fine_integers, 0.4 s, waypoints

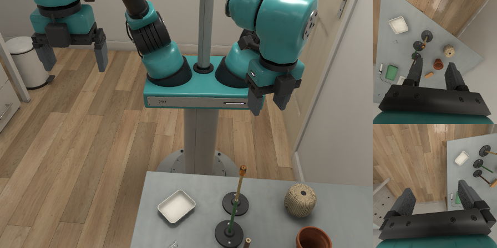R 564 -274 428, 0 0 -100, 0 100 0, 94. L 571 114 336, -1 0 -100, -31 95 0, 51. Camera 1061 -46 745, -72 -2 -70, -3 100 0
56368,-27436,42758,-4,31412,-9,9400,57076,11377,33553,4976,-30937,-52,5060

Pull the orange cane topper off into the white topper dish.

56367,-27452,42758,-1,31416,1,9400,61365,8171,20183,10739,-29485,-101,5060
